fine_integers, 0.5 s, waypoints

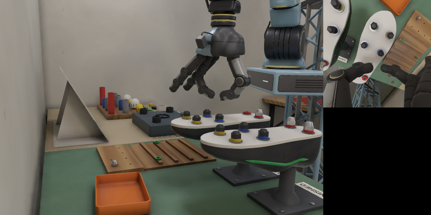R 402 452 215, 2 -3 -100, 74 -68 4, 17, tips 0 -22 158, 30 124 157, 0 19 160, -30 124 157. Camera 526 1162 316, 2 -98 -18, -100 -3 1
40153,45229,21462,28409,12489,145,1739,0,-2173,15811,3034,12434,15697,0,1896,16007,-3034,12428,15738

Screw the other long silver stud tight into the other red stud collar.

59367,44012,16285,24401,19650,-22,1766,0,-2198,15800,3034,12451,15679,0,1909,16004,-3034,12452,15716
